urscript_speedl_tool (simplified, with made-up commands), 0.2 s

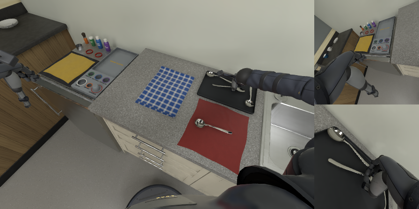R 439 604 554, 15 99 2, 44 -9 89, 0, tips 18 36 105, 20 52 107, 6 44 72, -10 40 64, -21 39 58. L -416 351 313, 0 100 0, 24 0 -97, 96, tips 15 12 123, 21 -106 124, 4 -106 125, -13 -107 122, -28 -104 102. Base. Head -14 54. Camera 616, 0 81 59, 100 0 0

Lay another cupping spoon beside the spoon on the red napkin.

right: speedl(in_tool([-0.004, 0.003, -0.031, 0.00, 0.00, 0.00]), a=5)
right: rq_move(254)
right: set_thumb([-0.003, 0.005, 0.003])
right: set_index([-0.001, -0.006, -0.001])
right: set_middle([0.000, 0.000, -0.013])
right: set_ring([0.000, 0.000, -0.013])
right: set_little([0.005, 0.000, -0.007])
left: speedl(in_tool([0.000, 0.000, 0.000, 0.00, 0.00, 0.00]), a=5)
left: rq_move(0)
left: set_thumb([0.000, 0.000, 0.000])
left: set_index([0.000, 0.000, 0.000])
left: set_middle([0.000, 0.000, 0.000])
left: set_ring([0.000, 0.000, 0.000])
left: set_little([0.000, 0.000, 0.000])
set_base([0.000, 0.000, 0.00])
set_head([0.00, 0.00])
